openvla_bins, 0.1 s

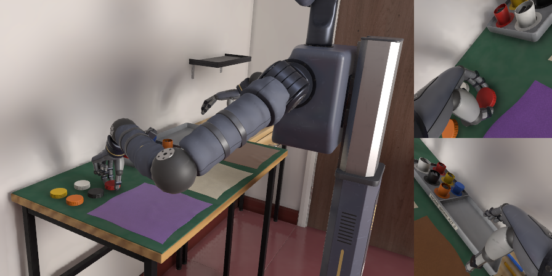R 40 -88 1637, -34 89 31, -94 -35 -4, 96, tips 15 -12 123, 21 106 124, 4 106 125, -13 107 122, -28 104 102. L -290 137 1216, -5 95 31, 65 27 -71, 37, tips 14 -20 124, 24 -72 125, 6 -73 125, -10 -41 58, -21 -40 52. Base. Camera 541, 5 -95 -31

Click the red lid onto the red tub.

128 128 128 128 128 128 255 128 128 128 128 128 128 128 128 128 128 128 128 128 128 128 129 122 127 128 128 128 60 128 128 128 128 128 128 128 128 128 128 128 128 128 128 128 128 128 128
